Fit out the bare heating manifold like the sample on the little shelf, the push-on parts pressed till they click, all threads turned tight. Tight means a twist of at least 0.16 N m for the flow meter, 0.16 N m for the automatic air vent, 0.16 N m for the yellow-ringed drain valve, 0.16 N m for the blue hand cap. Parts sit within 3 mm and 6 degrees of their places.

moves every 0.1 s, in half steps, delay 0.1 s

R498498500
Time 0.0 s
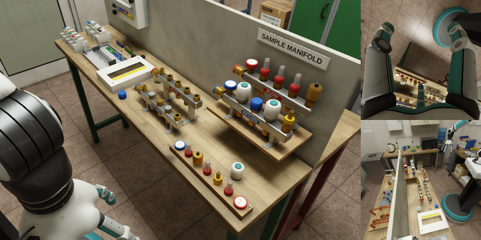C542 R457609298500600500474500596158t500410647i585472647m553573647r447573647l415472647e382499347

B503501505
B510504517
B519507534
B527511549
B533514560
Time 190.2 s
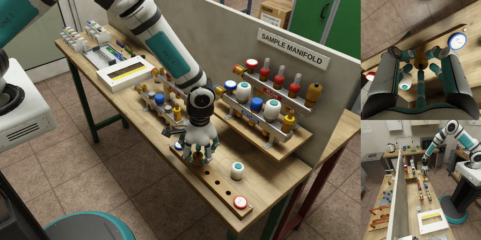C542 R510672398500600500568500573043t500470647i528491646m518523647r483524646l472491646e448528395

hold
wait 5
Rt500504500i497501500m497497500r502498500l503501500
R499498497500498500500t500505500i496501500m496496500r503497500l504501500
Rt500505500r503497500l504501500
R498498499500498500500t500505500i496501500m497496500r502496500l504501500
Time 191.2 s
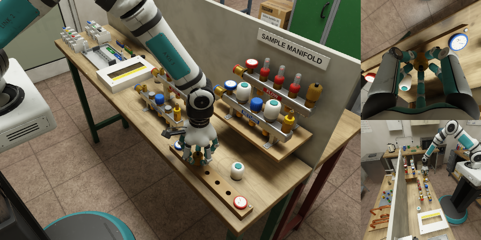C542 R510672398500600500568500574038t500473647i526491646m516521647r484522646l474492646e448529395

R497498501500498500500t500505500i496501500m497496500r502496500l504501500
R498496499i496501500m500500499r502496500l504501500
R498480499500498500500t500503499i498501499m497496498r502498499l503501499
R497462503t500507496i491503495m493490494r506492495l509503495
R492442521501490498500t500512494i485505492m489485491r510487491l515505492
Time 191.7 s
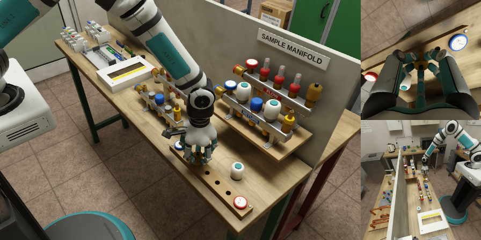C542 R510671398499600500566500575031t500478647i523492647m514520647r486519647l478493647e448528395

R487430540501480498500t500513493i484505491m489484490r510486490l516505491
R484428560500470500500
R487432574500466500500l515506491
R490438584500464500500
R493442587500464500500
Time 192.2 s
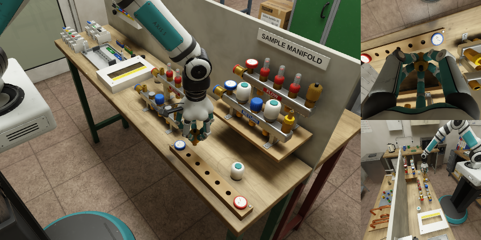C542 R508655410500600500551500586028t500479646i521493646m513518646r487518646l480493646e438518400

R498444587500466500500
R501448588500466500500
R507450590502464501500
R509456591501464503500
R514462588500466500500
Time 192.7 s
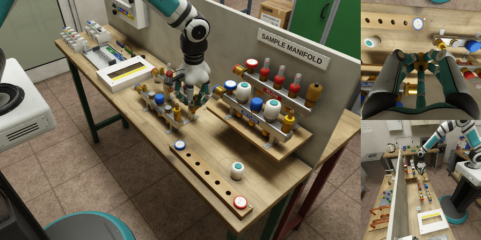C542 R508641433500600500520500598028t500479646i521493646m513518646r487518646l480493646e432514409

R516472583500470500500
R512490564502478501500
R508508541502488501500
R504512518
R501510503
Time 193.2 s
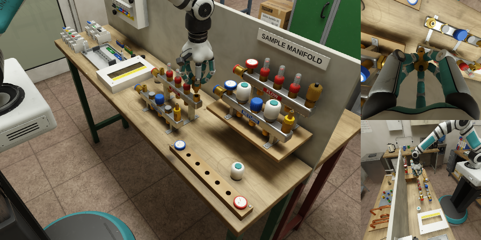C542 R511636453499600500497500600028t500479646i521493646m513518646r487518646l480493645e433519417

R497504497501500498500
R497500497
hold
hold
hold
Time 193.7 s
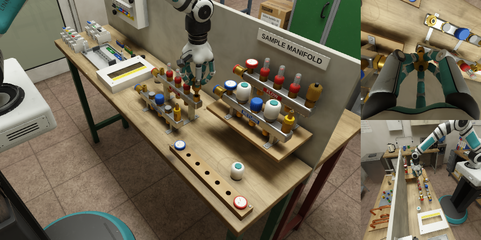C542 R511638453500600500496500600028t500479646i521493646m513518646r487518646l480493645e434519418

hold
R500498496
hold
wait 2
R500510500
R500522500
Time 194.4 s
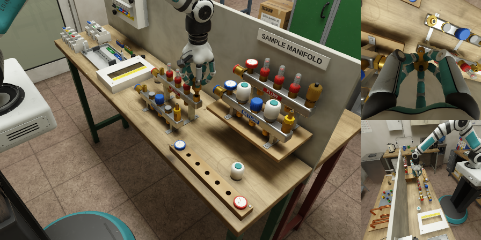C542 R512638453500600500496500600028t500479646i521493646m513518646r487518646l480493645e434519417

R501528498
R499522497500506500500
R499512497500542500500
R500504496500582500500
R500504496500604500500
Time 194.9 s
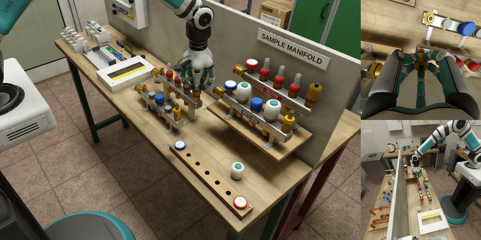C542 R512643454500600500516500599028t500479646i521493645m513518646r487518645l480494645e436522419

R500504496500608500500
R500504496500608500500t500512493i485506492m490485491r509486492l514506493
R500502496500608500500
R500502496500608500500
R500502496500608500500
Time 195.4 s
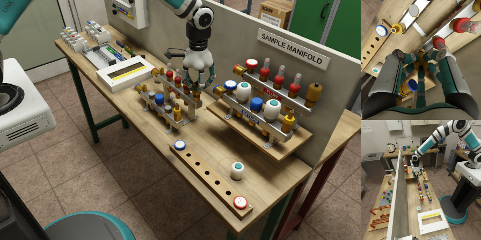C542 R512643454500600500591500542028t500479646i521492646m514518646r488518645l480494646e436522419

R500502496500608500500
R500502496500608500500
R500502496500608500500
R500502496500608500500
R500502496500608500500
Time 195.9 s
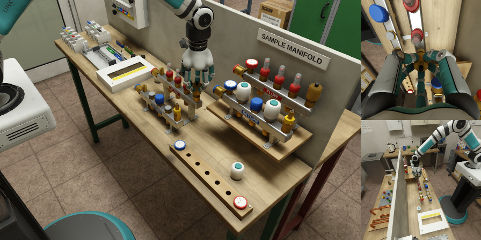C542 R512643454500600500586500448028t500478646i521492646m513517646r488518645l480493646e436522419

R500502494500608500500
R500502494500608500500t500513493i485508492r508486492l514505492
R500502494500608500500
R500502494500608500500
R500502494500608500500
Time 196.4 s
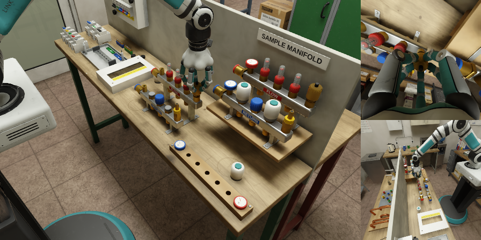C542 R512643454500600500505500400027t500478646i521493645m513517646r487518645l479493646e436522418

R500502496500606500500
R500502496499606502500
R500502494499600502500
R500502494500566500500
hold
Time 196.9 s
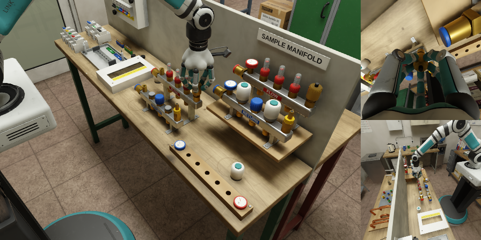C542 R512644454500600500424500435028t500479646i521493645m512518646r486518646l479493646e436522419

Ri486506493r510487492l515507492
hold
Rt500510495i489504494m494489494r508490494l512505494
Rt500503498i496502498m498496498r503496498l504502498
Rt500499500i501500500m500501500r499500500l500499500
R498502495500498500500l499500500
R500502496500490500500t500499500i501500500m501500500r500501500
R500502496500454500500i501500500m501500500r500501500l499500500
R498502495500416500500t500497500i503499500m502502500r499502500l498500500
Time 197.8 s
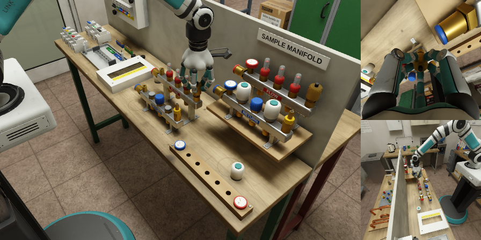C542 R512644454500600500423500436031t500477646i522493646m513519646r485519646l477492646e436522419

R497500497500396500500i502499500m502503500r499502500
R497498497500392500500t500497500m502502500l497501500
R499496497500392500500t500499500m501501500l498501499
R499496497500392500500i501500500m501501500l499500500
R499498497500392500500
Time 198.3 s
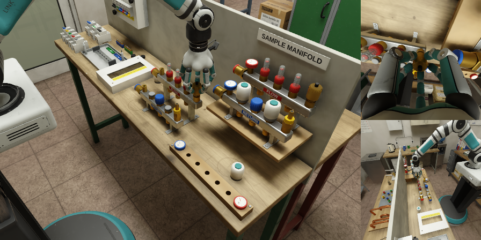C542 R512644453500600500500500400037t500473646i524492646m515522646r484521646l474491646e436522418

R498498499500392500500i502500500m501501500r500501500
R498498499500392500500t500499500
R499498497500392500500i501500501
R499498497500392500500
R499498497500392500500l499500500
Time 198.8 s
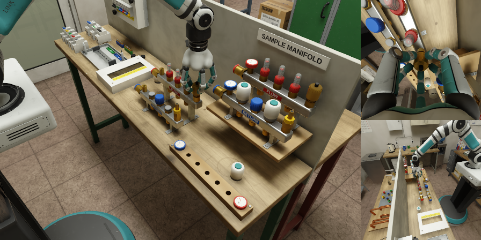C542 R512644453500600500584500446039t500472646i526492646m516523646r484522646l474491646e436522419

R498498499500392500500
R498498499500392500500r500501500
R499498497500392500500i500499500
R499498497500392500500
R496498499500392500500i502497500
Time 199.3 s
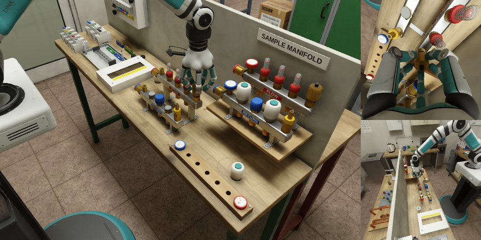C542 R512644453500600500591500540040t500472646i526493646m516523646r484523646l473491646e436522418

R498498499500392500500i501499500
R499498497500392500500i501500500
R499498497500392500500
R499498497500392500500
R498498499500392500500
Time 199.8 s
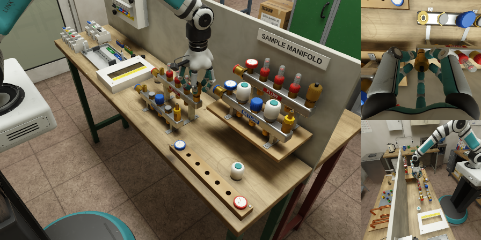C542 R512644453500600500516500599040t500472646i527491646m516523646r484523646l473491646e436522418

R496498499500392500500m503500501
R498496499500392500500
R499498497500392500500
R499498497500392500500
R499498497500392500500
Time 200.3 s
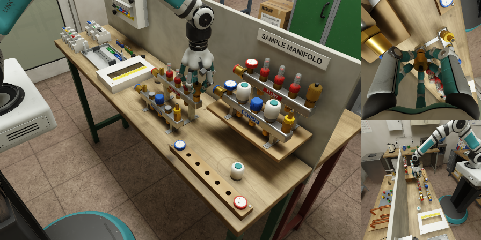C542 R512643453500600500426500568040t500472646i527491646m517523647r484523646l473491646e436522418

R499498497500392500500
R498498499500394500500
R498498499501420498500
R498498499501462498500
R499498497500490500500
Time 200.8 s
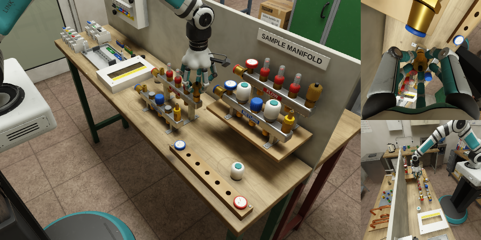C542 R512643453500600500401500483040t500472646i527491646m517523647r484523646l473491646e436522418

hold
Rm499500500
Rt500503500i497501500m497497500r502497500l503501500
R499498497500502500500t500504500i496502500m496496500l504501500
R499498497500504500500t500504500i495502500m497495500r502496500l504501500
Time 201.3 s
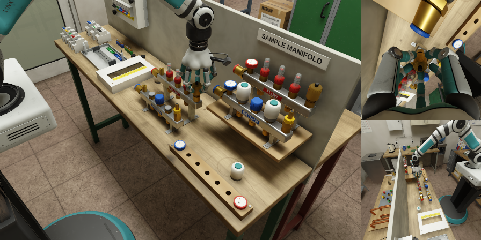C542 R512643453500600500402500478039t500473646i527491647m516522647r484522646l473491646e436522418

Rt500504500i495502500m497496499r502496500l504501500
R498500499500528500500t500501500i498501499r501498499l503501499
R499500497500570500500t500503498i494502497m496494496r504494497l507502497
R499500497500600500500t500506497i492503495m493492495r505491495l510503495
R499498497500608500500t500506497m493492495r505491495l510503495
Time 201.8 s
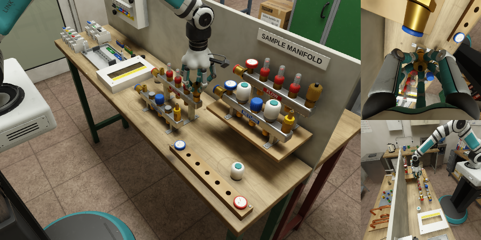C542 R512643453500600500400500503030t500477646i521493646m513518647r486520646l476493646e436522419

R499498497501608498500t500507497i490503495m492490494r506489494l512503494
R501498498501608498500t500508496i489503494m491489493r507488493l513503493
R501496498500608500500
R501496496500608500500
R501496496500608500500
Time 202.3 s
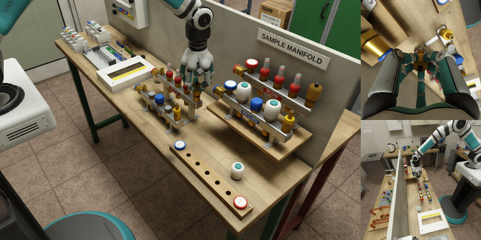C542 R511644454500600500448500585028t500478645i520494645m513517646r487519646l478493646e436522419

R501496496500608500500r506488494
R501496496500608500500
R502496494501608498500
R502496494501608498500
R502496494500608500500
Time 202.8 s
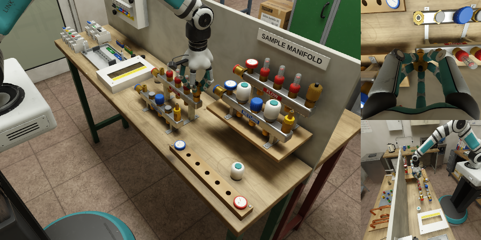C542 R511644454500600500542500591028t500478645i520493645m513517646r488519646l478493645e436522419

R502496494500608500500
R500496494500608500500
R500496494500608500500i489505495m490490493r504488494l512503495
R500496494500610500500
R498496493500610500500
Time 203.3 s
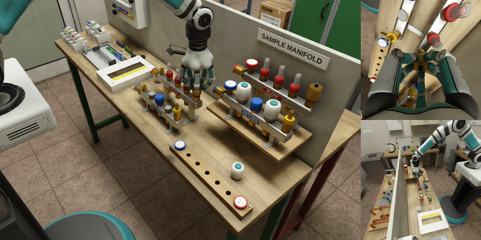C542 R512644454500600500599500514028t500478645i521493645m514517646r488519645l478493645e436522419

R498496493500608500500
R498496493500608500500
R498496493500608500500
R498498493499608502500
R498498493499608502500
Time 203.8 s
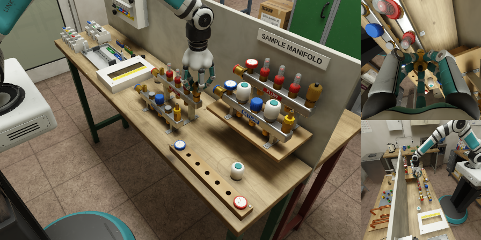C542 R512644454500600500566500425028t500478645i521493646m513516646r487518645l478492646e436522418

R498496495500608500500
R496496494500608500500
R498498495500608500500
R498498495500608500500
R497496497500608500500
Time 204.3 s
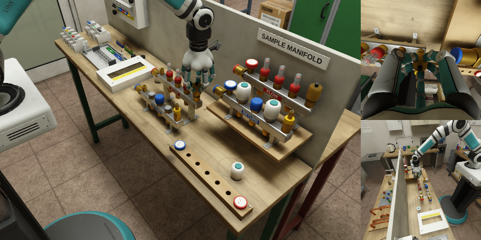C542 R512644453500600500473500404028t500477646i520493645m513516646r487518645l478492646e436522418

R497496497499596502500
R497496497499556502500
hold
Ri490504494m491491493l513505493
hold
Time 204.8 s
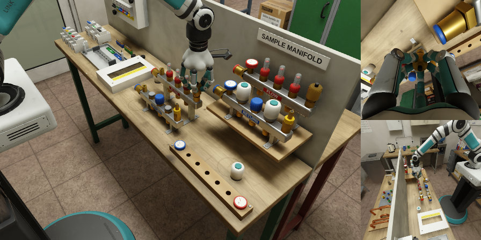C542 R512644453500600500421500439028t500477646i520493645m512516646r486518645l478492646e436522418

Rt500506497i493502497m494494496r503493497l509503496
R499496497t500501499i498501499m499499499r501498499l502501499
R499496497500498500500t500499500i501500500m501500500r500501500l499500500
Rm501501500
R499498497500484500500t500499500i501500500r500501500
R498498499500446500500i501500500m501501500r499501500l499500500
R498498499500410500500t500498500i502499500m501502500r499502500l498500500
R499498497500394500500
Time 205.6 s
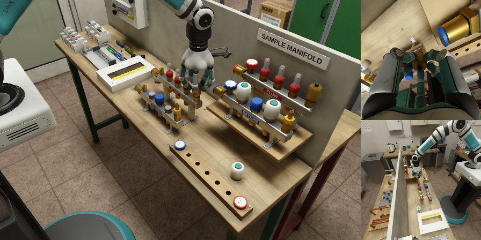C542 R512644453500600500432500426032t500475646i522493646m514518646r485520646l475491647e436522418

R497500497500392500500r499500500l498500500
R498498499501392498500i502499500m502502500r499501500l499500500
R498498499501392498500m502502500
R499498497500392500500i502500500
R499498497500392500500t500499500m501502500
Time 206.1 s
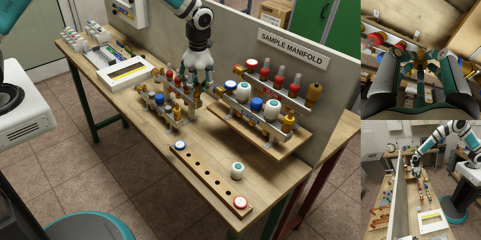C542 R512644453500600500524500403037t500473646i524492646m515521646r484521646l474491646e436522418

R499498497500392500500i502500501
R499498497500392500500t500499501m500501501r500501501
R498498499500392500500
R498498499500392500500r500501500l499501500
R499498497500392500500
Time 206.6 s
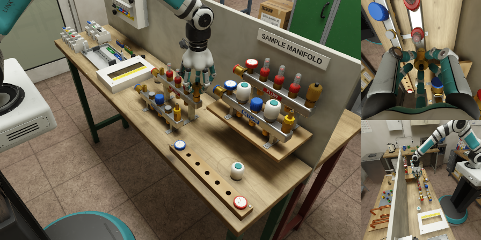C542 R512644453500600500594500467040t500472647i526492646m516523647r484522647l474491646e436522418

R499498497500392500500
R499498497500392500500
R498498499500392500500
R498500499500392500500i501498500
R498498499500392500500
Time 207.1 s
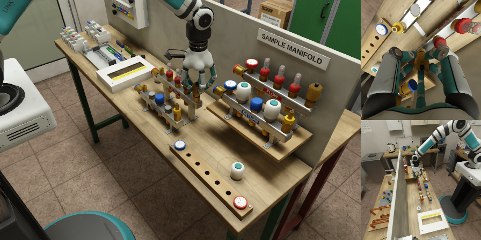C542 R512644453500600500579500561040t500472647i526492646m516523647r484523646l473492647e436522418

R499498497500392500500
R499498497500392500500
R499498497500392500500
R499498497500392500500
R496500499501392498500m502501500
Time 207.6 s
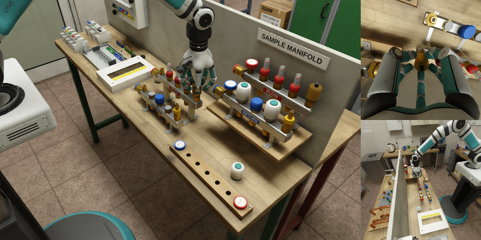C542 R512643453499600500493500600039t500472647i527491646m515522647r484523646l473492647e436522418

R498498499501392498500
R498498499500392500500
R499498497500392500500
R499498497500392500500
R499498497501394498500
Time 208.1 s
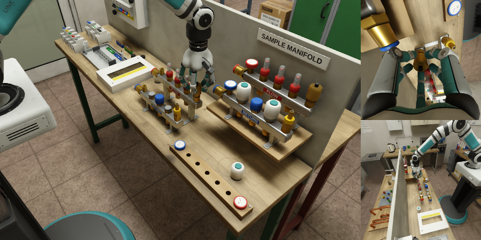C542 R512644453499600500413500548040t500472647i527491646m516523647r484523646l473492647e436522418

R496500499500396500500
R498498499500428500500
R501498498500468500500
R499498497
hold
